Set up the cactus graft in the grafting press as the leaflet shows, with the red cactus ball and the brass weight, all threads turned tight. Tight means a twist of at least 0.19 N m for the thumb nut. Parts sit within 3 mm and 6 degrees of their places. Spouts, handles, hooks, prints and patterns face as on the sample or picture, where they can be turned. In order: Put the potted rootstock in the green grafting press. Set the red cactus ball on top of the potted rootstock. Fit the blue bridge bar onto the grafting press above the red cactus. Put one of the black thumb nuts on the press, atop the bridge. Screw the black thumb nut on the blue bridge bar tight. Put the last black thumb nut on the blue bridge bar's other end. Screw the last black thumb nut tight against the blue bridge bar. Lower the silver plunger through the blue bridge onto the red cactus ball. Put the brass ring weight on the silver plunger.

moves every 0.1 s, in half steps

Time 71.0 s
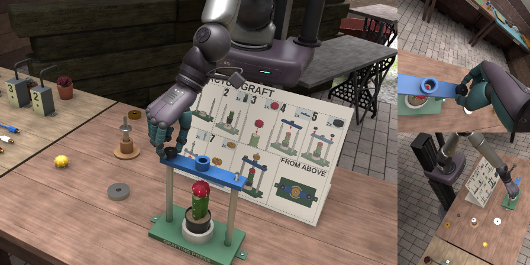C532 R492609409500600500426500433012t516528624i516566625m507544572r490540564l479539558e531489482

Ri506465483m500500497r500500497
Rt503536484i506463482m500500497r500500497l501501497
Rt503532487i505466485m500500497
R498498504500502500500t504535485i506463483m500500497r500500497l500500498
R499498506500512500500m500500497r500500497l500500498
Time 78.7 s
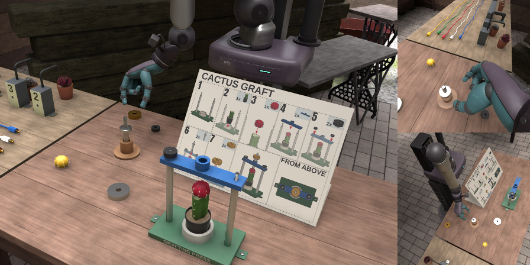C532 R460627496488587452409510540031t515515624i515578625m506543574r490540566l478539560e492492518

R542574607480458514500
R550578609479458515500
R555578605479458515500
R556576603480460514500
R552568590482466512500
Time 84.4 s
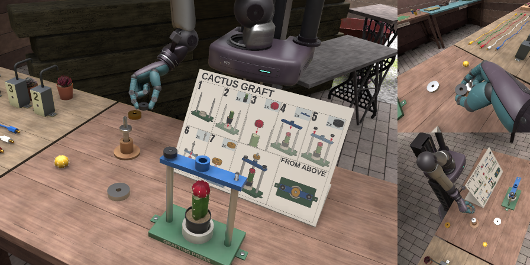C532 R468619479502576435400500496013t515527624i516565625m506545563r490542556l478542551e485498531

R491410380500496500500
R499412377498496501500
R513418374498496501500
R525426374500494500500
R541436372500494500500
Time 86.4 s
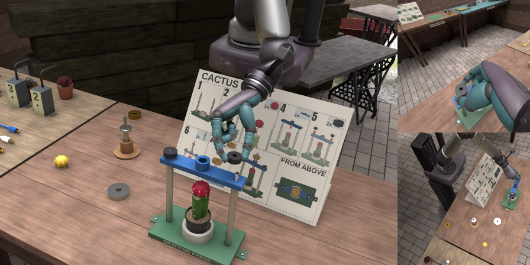C532 R524600395510576435401500484013t515527624i516565625m506545563r490542556l478542551e528490481

R517522489
R505514497
hold
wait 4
R498498504
R497498507
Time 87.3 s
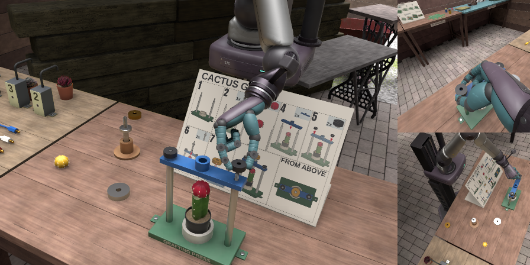C532 R526603393510575435401500484013t515527624i516565625m506545563r490542556l478542551e528493477

hold
hold
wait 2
R498500504
R499504506
R499508506
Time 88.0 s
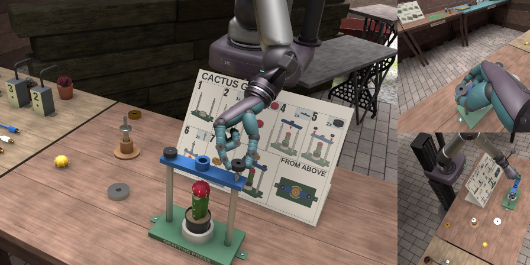C532 R525603393510575435401500484013t515527624i516565625m506545563r490542556l478542551e528493477

R501512504
R499512503
R499512503
R499512503
R499512503
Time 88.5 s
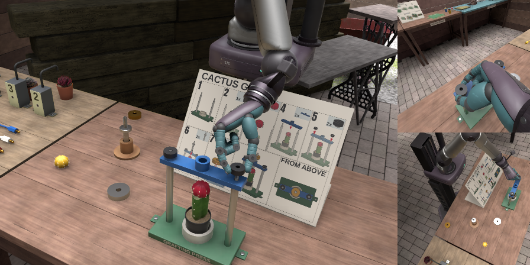C532 R526606393510575435401500484013t515527624i516565625m506545563r490542556l478542551e527494475

R499510503
hold
R499502503
hold
hold
Rt501508498i501492498
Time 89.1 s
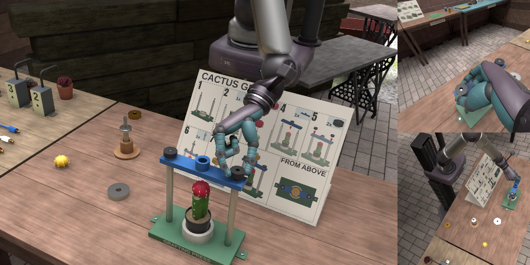C532 R526608393510575435401500484013t516527624i516565625m506545563r490542556l478542551e527495474

R499498503502500499500t499500500i500499500
R498498501507492503500t500498500i500502500
R497496499513484508500t500496500i500504500
R497494499519474514500t500490500i500510500m500499503r500499502l500499501
R497494499521470517500t500490500i500511500m500500506r501497503l501497503
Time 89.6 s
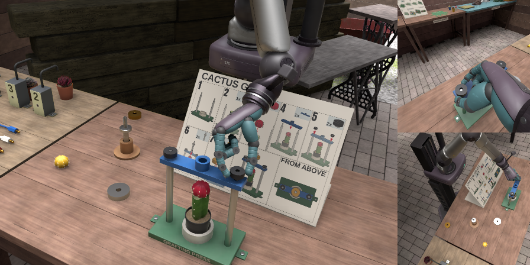C532 R526608393512579440403498478021t515522624i516571626m506544564r490542556l478542551e527494475

R499496498524466517500t500493500i500507500m500499507r500499506l500499504
R499496498524466517500m500500506r500500504l500499503
R501496497526464516500m500500505r500500503l500501504
R501496497526464516500r500500502l501499504
R501496497526466516500r500500502l501499504
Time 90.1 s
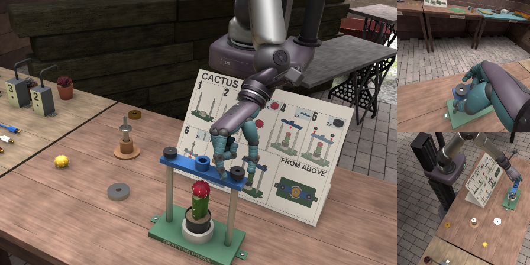C532 R526608393514590458411493455031t515515624i516578626m506544573r490540563l478540557e528492478

R501496497526466516500m500500501r500500502
R499496498526466516500r500500502
R501496497526464516500r500500502
R501496497527464518500
R501496497525464519500
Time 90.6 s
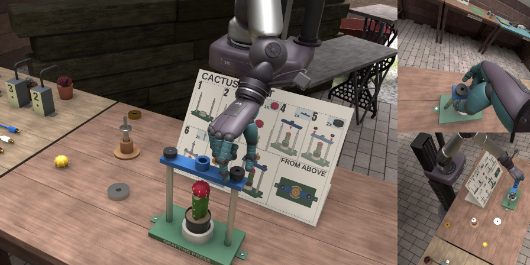C532 R526607393511597478425493434031t515515624i516578626m506544574r490540566l479539560e530491479

R503496498525464519500
R502498499526466516500
R502498499525468515500
R501498497522472514500
R500498500514480510500
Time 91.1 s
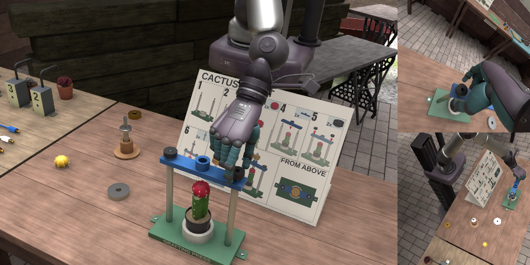C532 R526607392503600496443498418031t515515624i516578626m506544574r490540566l479539560e528492478

R501498502509488506500
hold
R499498503
hold
hold
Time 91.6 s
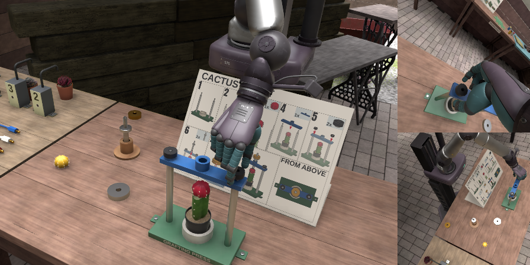C532 R526607392500600501447500415031t515515624i516578626m506544574r490540566l479539560e527492478

R490498490
R484498477
R496498462
R508500456
R510500454t500502500
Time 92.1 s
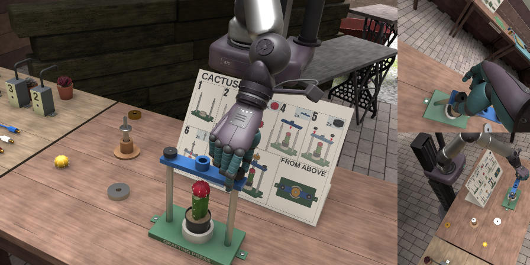C532 R526607387500600501447501415036t515510624i516578626m506544574r490540566l479539560e525495476

R495500457t501506500
R470500474t500507500
R451498495t500507500
R444498521t498507500
R445498540498500501500t494506499
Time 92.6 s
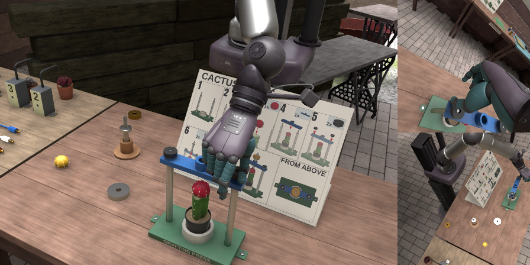C532 R521607382500600500447500415023t524523624i516578626m506544574r490540566l479539560e522497473

R466500553t489501499
R496504554t488493500
R529502536t493491501
R548500510t499494501
R552500484t503496501
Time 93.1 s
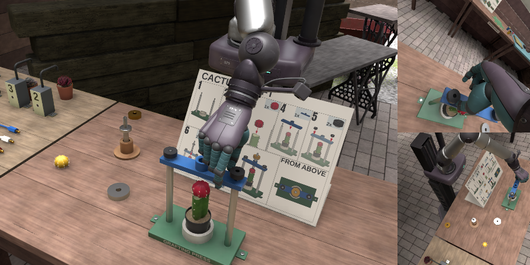C532 R521608389500600500447500415029t508517624i516578626m506544574r490540566l479539560e524494477

R548500467t506497501
R530498455t510500501
R504498453t512507500
R471500472t508510500
R451500495t504509499
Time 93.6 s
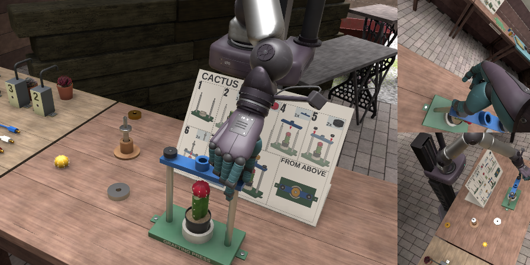C532 R524608382500600500447500415031t520515625i516578626m506544574r490540566l479539560e524498473

R445498523t500504500
R449498539t496503500
R467500551
R493502553t490492501
R528504537t489487501
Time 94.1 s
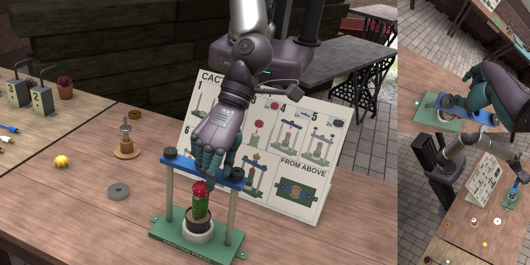C532 R517608388500600500446500416022t516524624i516578626m506544574r490540566l479539560e521495477

R552502513t493486501e528494495
R559502486t496489500e526506482
R551500468t501492500e521516474
R529500458t506497501
R504500456t508503501
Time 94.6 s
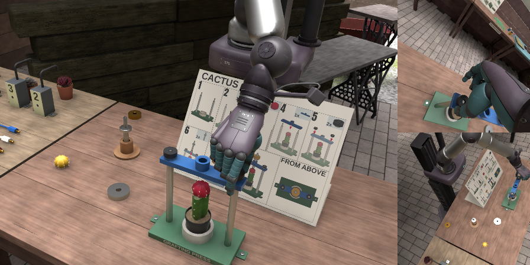C532 R526608385500600500447500415041t510505624i516578626m506544574r490540566l479539560e525496474

R474498472t508508501
R451498495t505511500
R443498520t502512500
R445498540t497511500
R462500550t493510500
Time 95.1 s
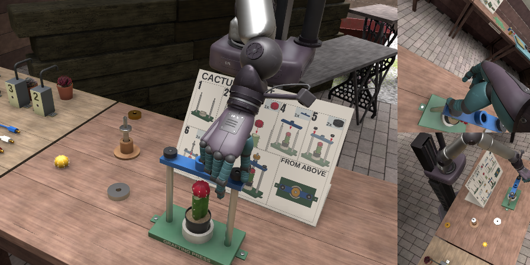C532 R521608384501600499447500415031t534515624i516578626m506544574r490540566l479539560e522497474

R483500553t486508500
R508500540
R527502530t476494502
R534502532t474486503
R529502538t473480503
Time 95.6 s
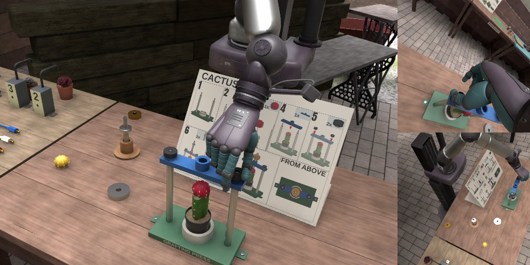C532 R525608389501600499446500416018t529528623i516578626m506544574r490540566l479539560e525494477

R514504539t473479502
Rt472488497
Rt495497499
Rt508503501
Rt513504502
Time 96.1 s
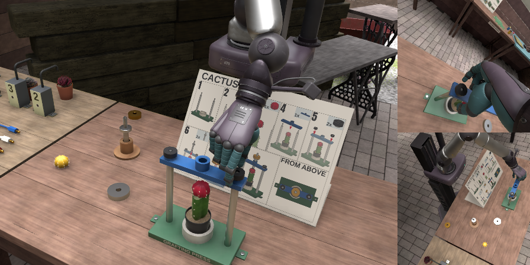C532 R526609392500600500447500415033t508513624i516578626m506544574r490540566l479539560e526493478

Rt509504501
hold
Rt502501500
R495498496
R486496483
R491496470
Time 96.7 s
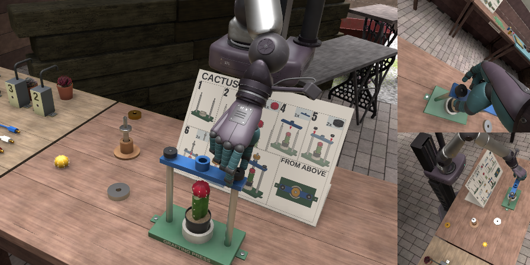C532 R525608391500600500447500415030t515516624i516578626m506544574r490540566l479539560e526493477

R505496458
R514496454
R506498452
R482498464t501507500
R458498485t501507500
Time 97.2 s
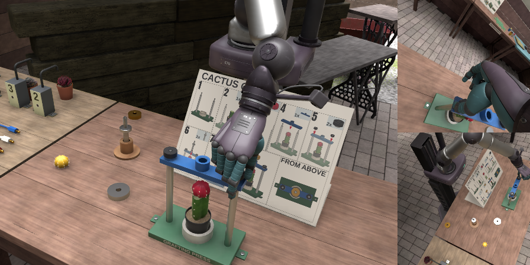C532 R526608383500600500447500415034t516512624i516578626m506544574r490540566l479539560e524497473

R445498508t500507500
R444498531t497506500
R455500548t492503500e495480525
R480502555t489496500e509476523
R514504546t491491500
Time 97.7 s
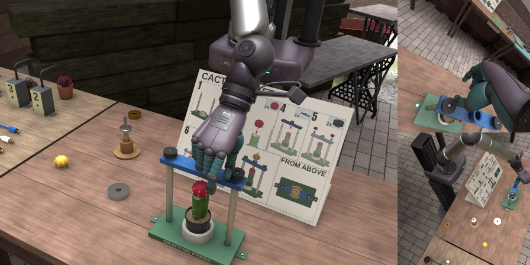C532 R517608387500600500446500416022t516524624i516578626m506544574r490540566l479539560e521495476

R543500524t495491500
R552500498t500495500
R552500477t504495501
R539500461t507498501
R516500453t510503501
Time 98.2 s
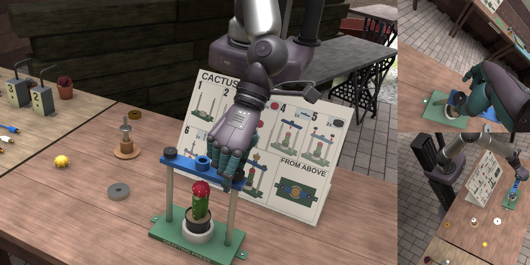C532 R525608387500600500447500415039t509507624i516578626m506544574r490540566l479539560e525495475

R487500460t510509501
R459498482t506509500
R445498508t502508500
R445498533t499505499
R457498547t494503499
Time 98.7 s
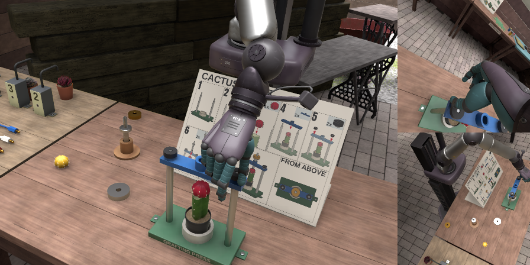C532 R520608383500600500447500415024t526522624i516578626m506544574r490540566l479539560e522497473

R480502555t492496500
R512504545t489490501
R542502527t492487502
R555500516t495488501
R550500519t499490501
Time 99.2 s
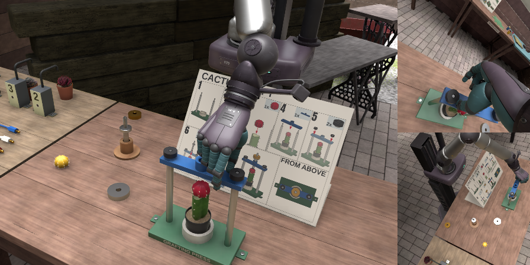C532 R521608390500600500447500415029t509517624i516578626m506544574r490540566l479539560e524494477

R537500523
R519498521t504498500
Rt503503500
Rt503504500
hold
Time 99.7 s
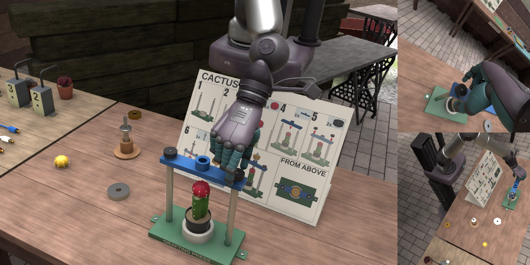C532 R526609392500600500447500415032t514514624i516578626m506544574r490540566l479539560e526493478

hold
hold
R492498488
R486498476
R497498461
R511500456
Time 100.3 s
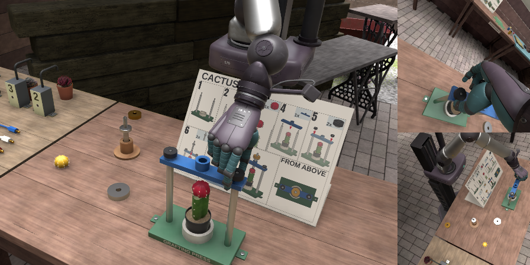C532 R524609389500600500447500415032t514514624i516578626m506544574r490540566l479539560e525494476

R512498453
R495498457t502506500e496522476
R469498473t501507500e488514489
R451498495t500508500e482506502
R436498520t499507499e477496516
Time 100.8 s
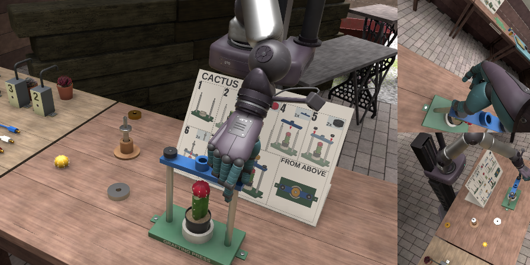C532 R524609382500600500447500415031t520515625i516578626m506544574r490540566l479539560e523498472

R432498539t495505499e479486526
R457500558t491499500
R501502569t491494501
R546498553t497495501
R570498532t500496500
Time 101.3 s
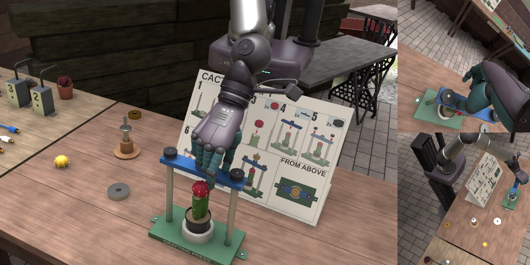C532 R518609391500600500447500415028t513518624i516578626m506544574r490540566l479539560e523494478

R559500515t502497500
R536500507
hold
hold
hold
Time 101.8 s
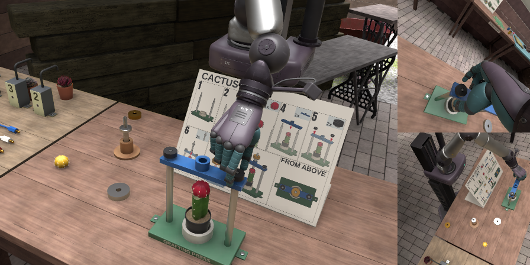C532 R526609392500600500447500415030t515516624i516578626m506544574r490540566l479539560e527493478

R499498503500502500500t500507500i499494500
R499498503500504500500t500513500i499488500
R499498503499502498500t500512500i500488500
R499500503499498498500t500511500i501487500
Rt500501500i500494500
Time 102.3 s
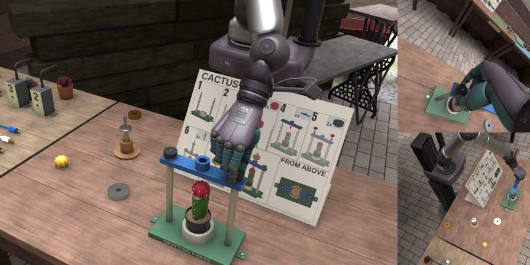C532 R526609392500600500446500416013t515527625i515566627m506544574r490540566l479539560e527493478

R498500504500498500500t501512496i502486495m500500499r500500499l500500499
Rt503526490i505474489m500500497r500500497l501500497
Rt504536484i507465482
Rm500500497r500500497l501501497
Rt505536484i504465482m500500497r500500497l501500497
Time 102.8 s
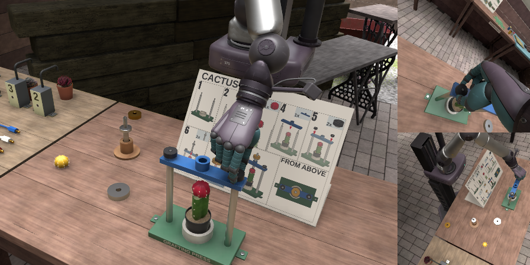C532 R526609392500600500447500415011t514529624i516564625m506544571r490540562l479540556e527493477

R499498503500502500500m500500497l500500498
R498496504500512500500m500500497r500500497l500500498
R498496504500526500500
R498496504500554500500t507535484m500500497r500501497l500501498
R499498503500578500500
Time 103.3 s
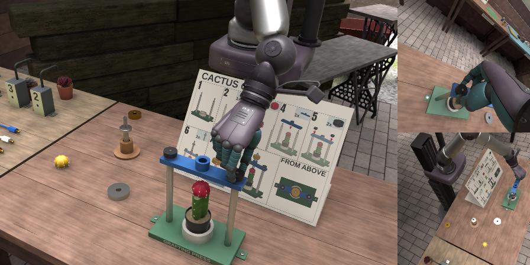C532 R526609392500600500433500426011t515528624i516564625m506544566r490540558l479540553e528493476

R499498503500596500500t506536484m500500497l500501498
R499498503500604500500
R499498503500608500500i507465483m500501498r500501499l500501499e539544444
R501498504500608500500
R499496506501608502500
